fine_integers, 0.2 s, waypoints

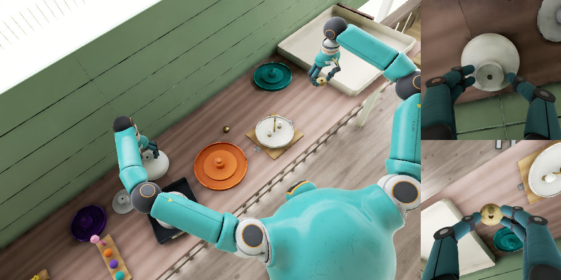R 537 -241 1188, 1 0 -100, 0 100 0, 33, tips 0 -25 145, 12 25 147, -12 24 146. L 507 536 1068, 0 0 -100, -8 100 0, 55, tips 0 36 145, 12 -36 146, -12 -36 146. Base. Camera -166 259 2051, 56 0 -83, -24 -96 -16
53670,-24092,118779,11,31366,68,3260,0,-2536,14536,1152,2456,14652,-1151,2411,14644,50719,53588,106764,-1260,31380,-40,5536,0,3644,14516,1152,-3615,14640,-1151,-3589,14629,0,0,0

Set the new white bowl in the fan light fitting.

53659,-24092,118808,12,31362,67,1770,0,-1487,14254,1152,1487,14374,-1151,1648,14452,50749,53572,106578,-1256,31374,-47,5940,0,3852,14549,1152,-3775,14657,-1151,-3749,14646,-2,0,0
